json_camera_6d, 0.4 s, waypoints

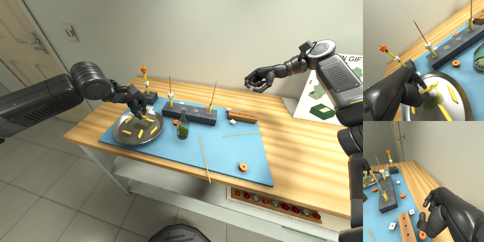R 305 -135 536, -49 78 39, -50 -62 61, 6, tips 18 32 107, 18 62 108, 6 44 74, -10 40 66, -21 39 60. L -164 -25 502, 7 72 69, -30 67 -68, 1, tips 15 -35 124, 16 -58 125, 7 -44 72, -9 -40 64, -21 -39 58. Base. Head -8 35. Camera 408, 2 -71 -70
{"right": {"position": [0.305, -0.135, 0.536], "rotation": [-0.712, -0.108, -0.693, -0.498, -0.618, 0.608], "gripper": 0.006, "thumb": [0.018, 0.032, 0.107], "index": [0.018, 0.062, 0.108], "middle": [0.006, 0.044, 0.074], "ring": [-0.010, 0.040, 0.066], "little": [-0.021, 0.039, 0.060]}, "left": {"position": [-0.164, -0.025, 0.502], "rotation": [0.952, 0.156, -0.265, -0.299, 0.671, -0.679], "gripper": 0.001, "thumb": [0.015, -0.035, 0.124], "index": [0.016, -0.058, 0.125], "middle": [0.007, -0.044, 0.072], "ring": [-0.009, -0.040, 0.064], "little": [-0.021, -0.039, 0.058]}, "base": [0.000, 0.000, 0.000], "head": [-0.138, 0.611]}

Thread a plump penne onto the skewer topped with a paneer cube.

{"right": {"position": [0.305, -0.135, 0.537], "rotation": [-0.713, -0.108, -0.693, -0.498, -0.618, 0.609], "gripper": 0.006, "thumb": [0.018, 0.032, 0.107], "index": [0.018, 0.062, 0.108], "middle": [0.006, 0.044, 0.074], "ring": [-0.010, 0.040, 0.066], "little": [-0.021, 0.039, 0.060]}, "left": {"position": [-0.144, -0.062, 0.489], "rotation": [0.913, -0.072, -0.402, -0.235, 0.713, -0.661], "gripper": 0.000, "thumb": [0.015, -0.037, 0.124], "index": [0.016, -0.057, 0.125], "middle": [0.007, -0.043, 0.072], "ring": [-0.009, -0.040, 0.064], "little": [-0.021, -0.039, 0.059]}, "base": [0.000, 0.000, 0.000], "head": [-0.138, 0.611]}
